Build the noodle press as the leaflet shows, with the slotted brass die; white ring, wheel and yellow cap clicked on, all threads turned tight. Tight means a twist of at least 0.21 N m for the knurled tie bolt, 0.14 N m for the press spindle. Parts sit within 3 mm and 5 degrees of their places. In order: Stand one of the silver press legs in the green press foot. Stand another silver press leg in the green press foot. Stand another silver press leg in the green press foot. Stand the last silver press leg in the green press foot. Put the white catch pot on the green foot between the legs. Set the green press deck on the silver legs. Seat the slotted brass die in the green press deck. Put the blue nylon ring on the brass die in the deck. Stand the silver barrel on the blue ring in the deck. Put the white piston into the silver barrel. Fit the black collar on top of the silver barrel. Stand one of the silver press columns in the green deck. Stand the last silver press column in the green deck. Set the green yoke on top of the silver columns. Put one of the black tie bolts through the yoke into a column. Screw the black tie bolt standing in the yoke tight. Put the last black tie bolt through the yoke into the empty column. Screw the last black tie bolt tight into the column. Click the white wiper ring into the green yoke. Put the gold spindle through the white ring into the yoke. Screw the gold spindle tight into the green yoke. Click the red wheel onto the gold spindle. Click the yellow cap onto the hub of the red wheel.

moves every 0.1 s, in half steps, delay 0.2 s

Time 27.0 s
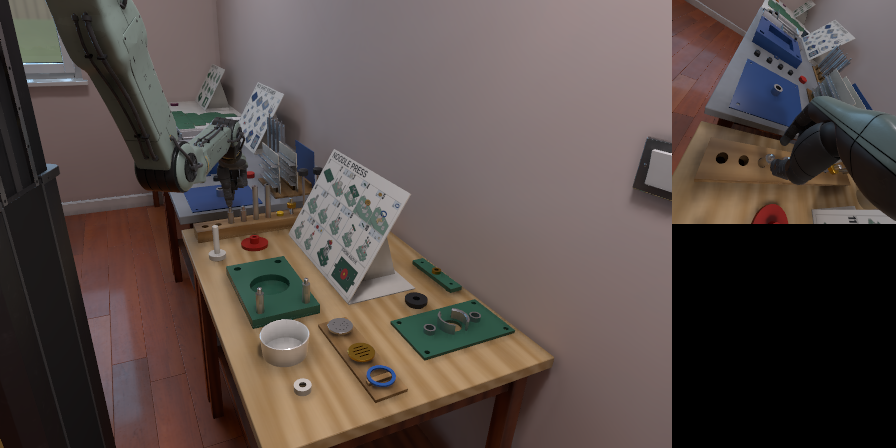C523 R423627591500600499495501600016t520532649i520581650m508553589r487548580e418567476

hold
R500512500
R500526500502502502500
R500534500
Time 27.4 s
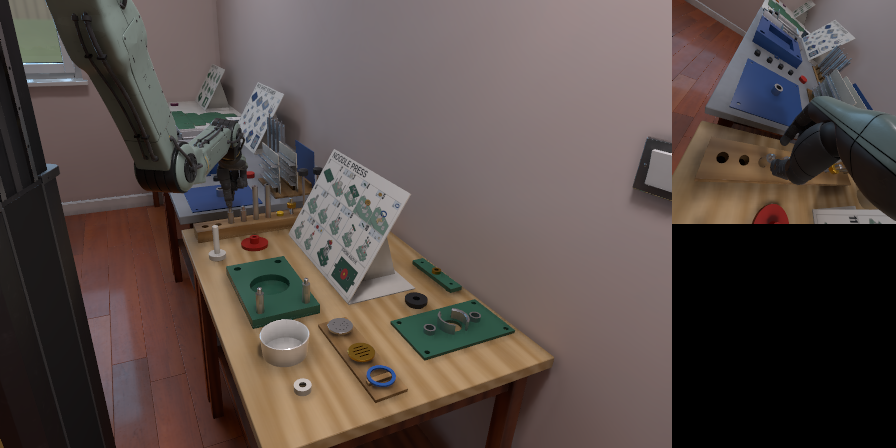C523 R423629591500600500495501600016t520532649i520581650m508553589r487548580e418567476

R500538498
R500534500
R500526500
R502514500
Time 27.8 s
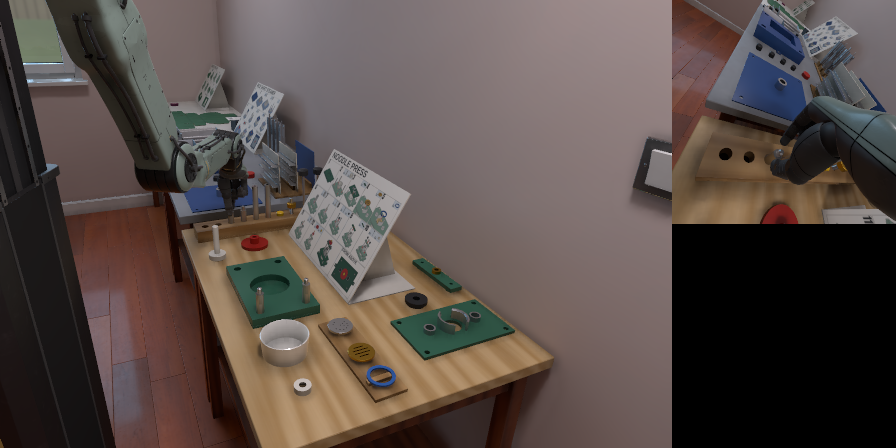C523 R422637591499600500496500600016t520532649i520581650m508553589r487548580e418567476

hold
hold
hold
Rt500501500i500498500
Rt500505500i501495500
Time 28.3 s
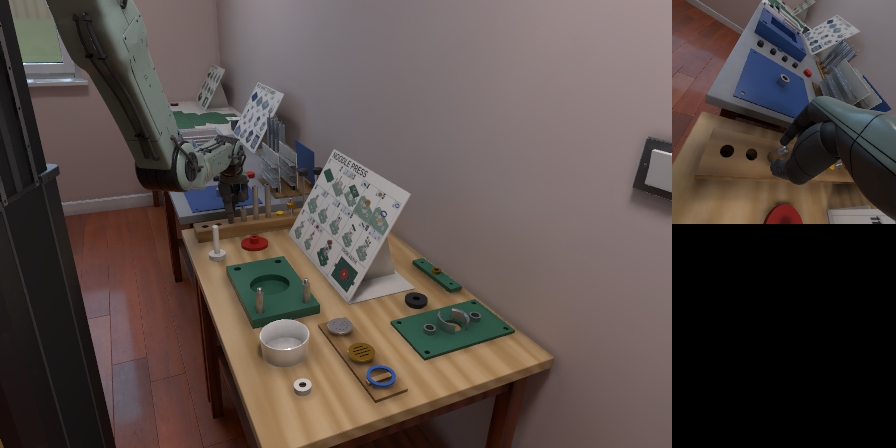C523 R423638591499600501496499600015t520532649i520581650m508553589r487548580e419567476

hold
Rt500504500i501495500
Rt500504500i500495500
Rt500504500i500495500
Rt500504500i500495500
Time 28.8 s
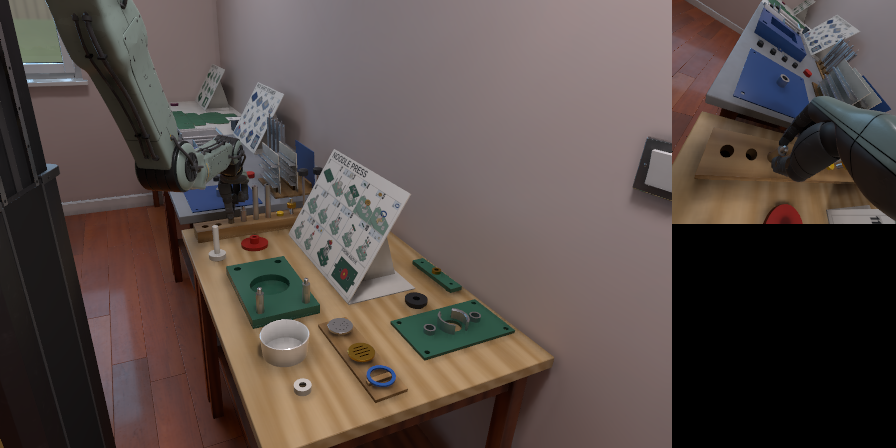C523 R423638591499600501496499600007t520538649i521574650m508553590r487548580e419567476

Rt500501499i500498499
Rt500505498i501494498m500500498r500500498
Rt501510497i502490497m500500496r500500496
R500496500t501512497i502490497
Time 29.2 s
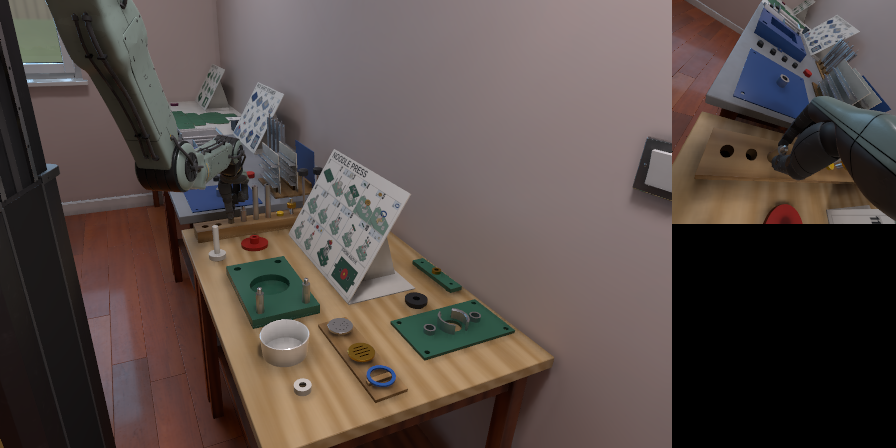C523 R423638591499600501496499600005t520538648i521572650m508553589r487548579e419567476

R500478500m500500496r500500496
R500458498i501490497m500500496r500500497
R505434491m500500496r500500497
R514418482m500500496r500501497
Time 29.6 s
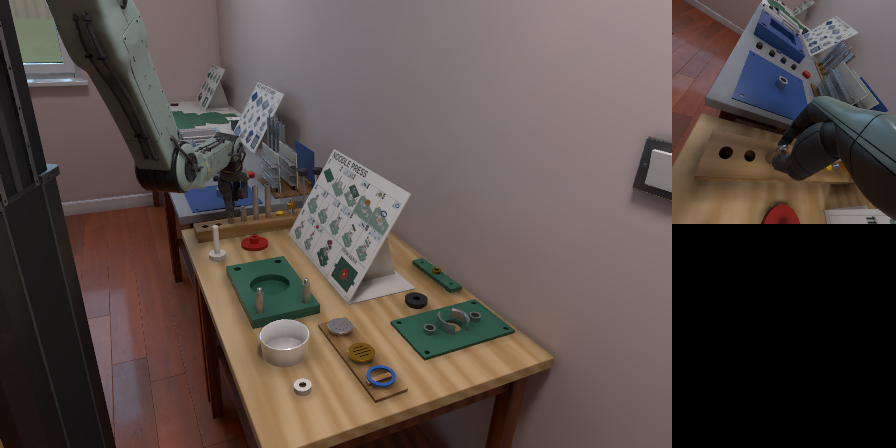C523 R423634591500600501496499600003t520540648i522571650m508553584r487548574e418568475

R529426462
R545448442m500500497r500501497
R557474426m500500497r500501497
R564494417
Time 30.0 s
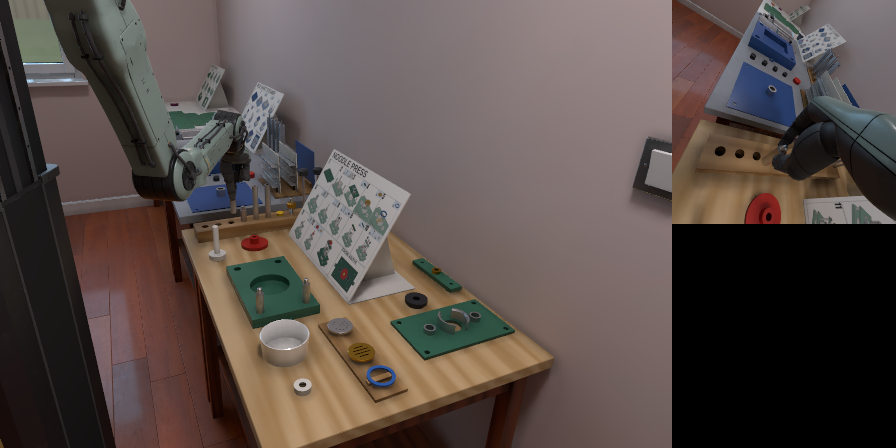C523 R429619582500600501496499600003t520540648i521571650m508553580r487549571e420571467

R565504413m500501497r500501498
R565506415
R565508415
R567508414
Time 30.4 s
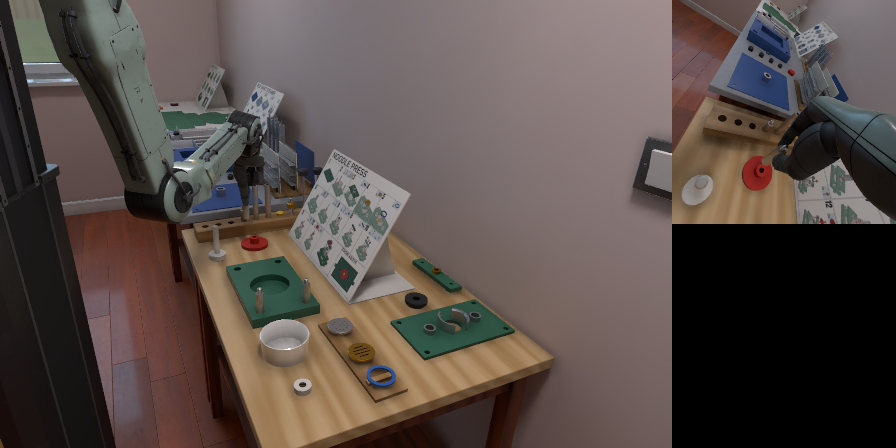C523 R442618564499600502496498600004t520540648i521571650m508554576r487551568e421575453

R567510412
R565512415
R560524421
R553538432
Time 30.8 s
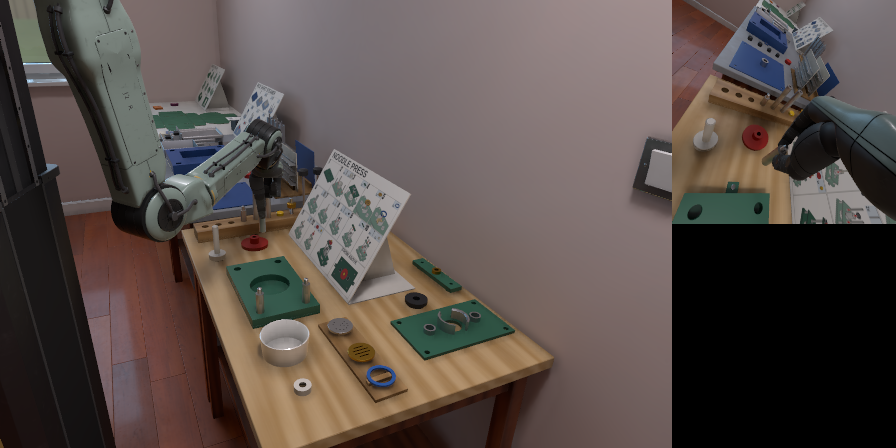C523 R457620545499600502496498600004t519540648i521571650m508554576r487551568e420578441

R534550455
R515552480
R505538493498498498500
R502518498
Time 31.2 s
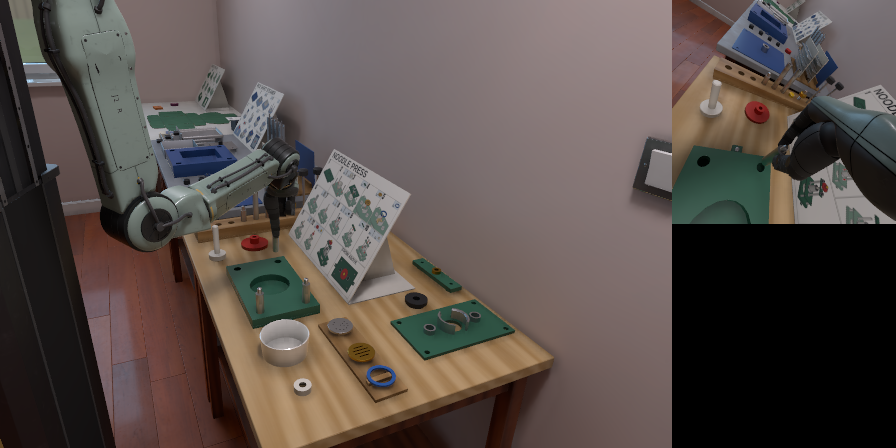C523 R464630535499600501496499600004t519540648i521571650m508554576r487551568e418578436

hold
hold
hold
R500502500
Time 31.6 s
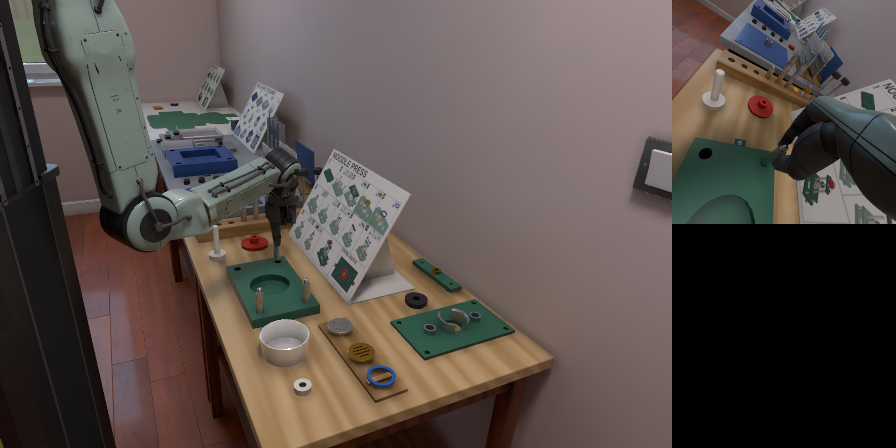C523 R465632534500600500495500600004t519540648i521571650m508554576r487551568e418578436

R502508500502500502500
R504510499
R504510499502502502500
R502510500
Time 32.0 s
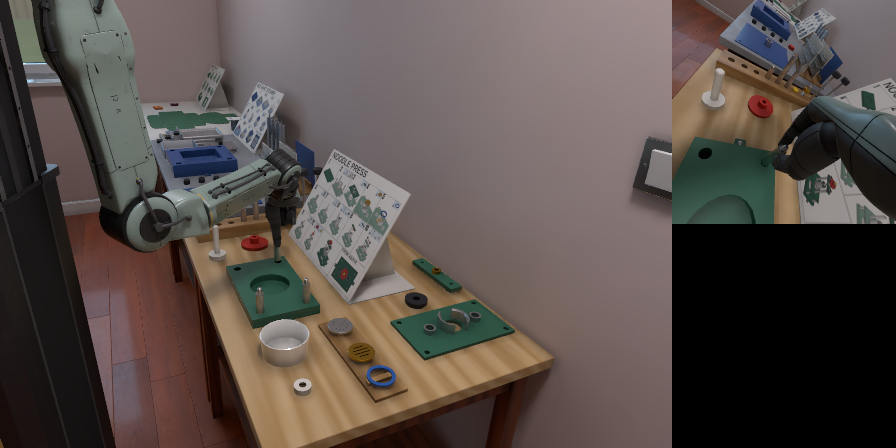C523 R465633534499600501495499600004t519540648i521571650m508554576r487551568e418578436

R500512498
R500510500
R500510500
R500510500
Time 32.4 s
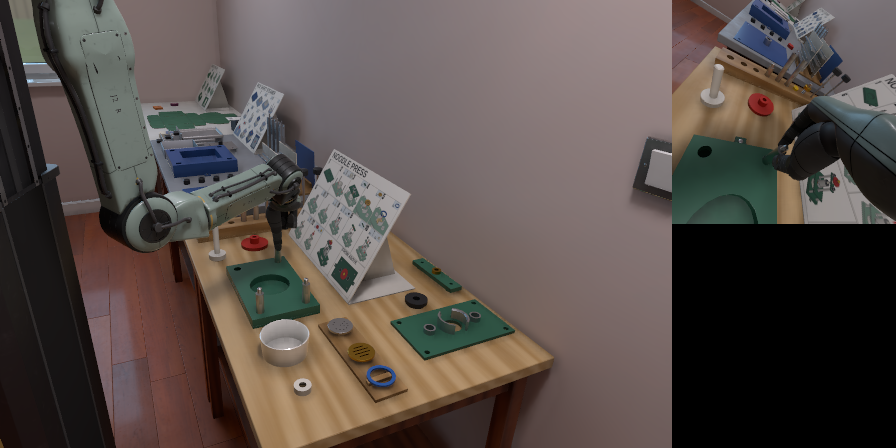C523 R465636534499600502496498600004t519540648i521571650m508554576r487551568e418578436

R498510500
R498510500
R500510500
hold
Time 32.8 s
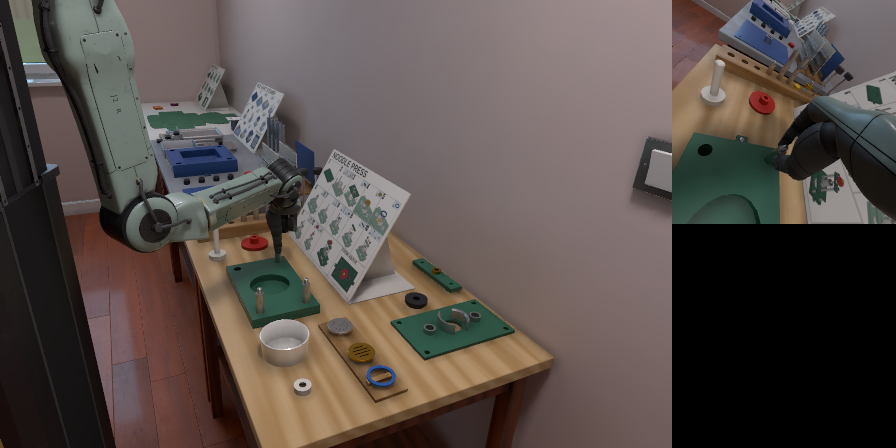C523 R465638534499600502496498600004t519540648i521571650m508554576r487551568e418578436

hold
R500502498500498500500t502509497i502491497r500501500
Rt501504499i501496499
Rt500499500i499500500r500499500
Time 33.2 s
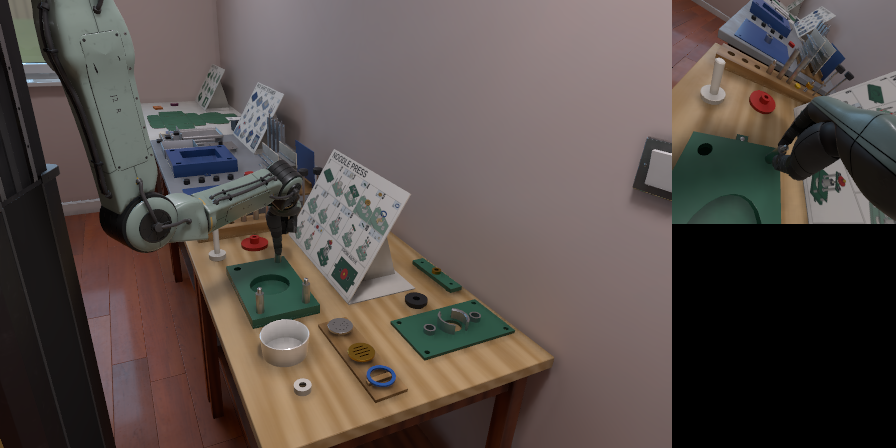C523 R465639534499600502495498600004t520540648i521571650m508554576r487551568e418578436

R500496500i499501500r500499500
R500482500500500498500i500501500
R497466504499498496500t500499500i500501500
R488450518499494494500t500498500i500502500
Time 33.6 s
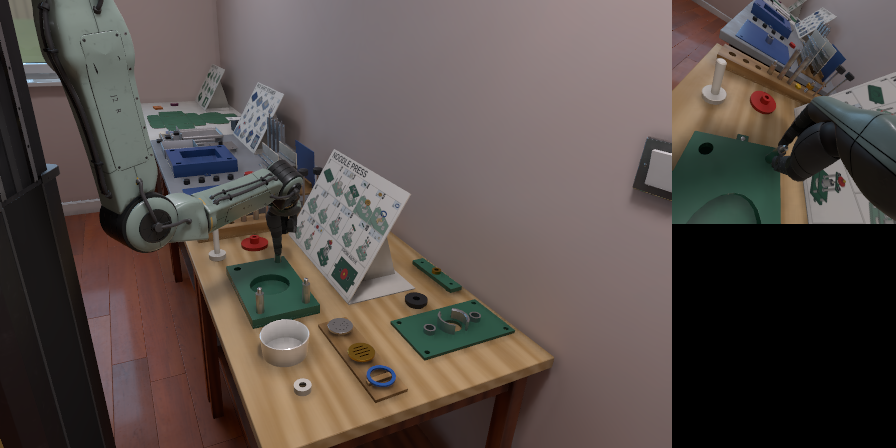C523 R465637534499600502495498600006t520538648i521573650m508554576r487551568e418578436

R478440535501492490500t500494500i499507500m500500502r500499502
R465448557500490486500i499507500m500499506r500499506
R454462575500488484500t500496500m500496507r500499508
R449474586502486484500m500499505r500499507
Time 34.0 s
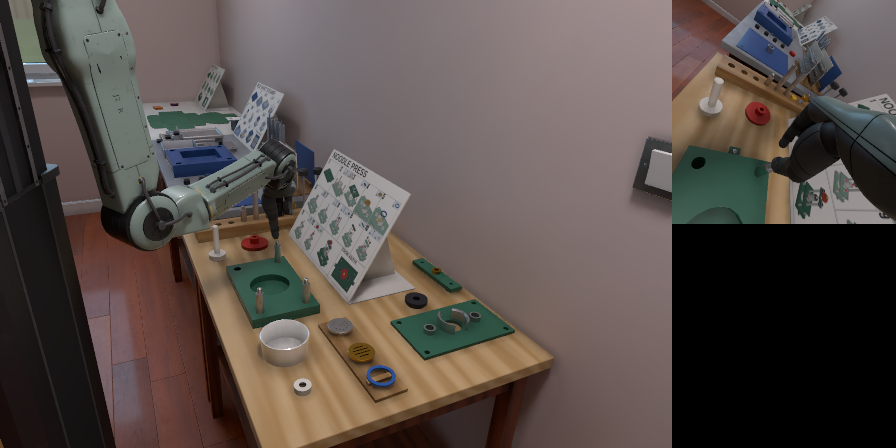C523 R461626542507600502489499599014t519533648i521579650m508554578r487550570e419578439

R447484586504486485500r500499506
R447486586504488485500m500500503
R447486584504488485500m500500503
R449486584506488485500
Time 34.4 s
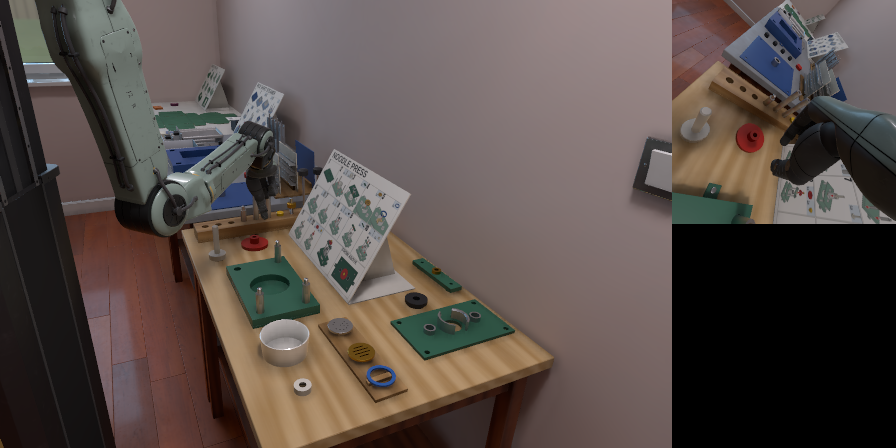C523 R450621561519598504479500598015t519532648i520581650m508552584r487548579e420576450

R449488586506488485500m500500503
R447490586506486483500m500500503
R449494584506486485500m500500503
R456508575506488487500m500501502
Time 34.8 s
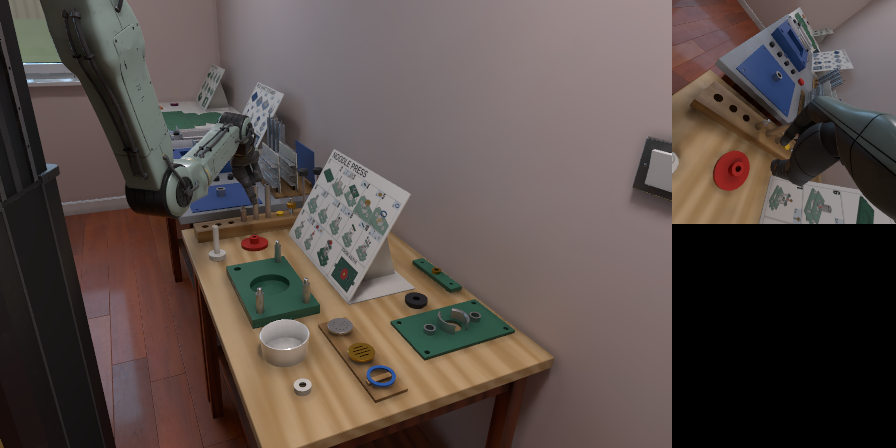C523 R439618580530595509470500595015t519532648i520581650m508552587r487548579e419572463

R464524561506490487500
R477538535505492491500
R488544516503494496500
R498536502504496497500
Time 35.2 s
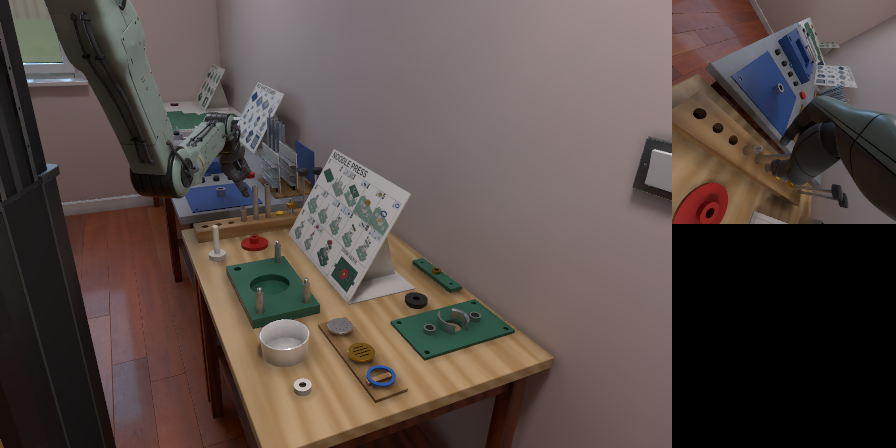C523 R431623594538591515463501593016t519532648i520581650m508552589r487548579e417568473

R502518500
hold
hold
hold
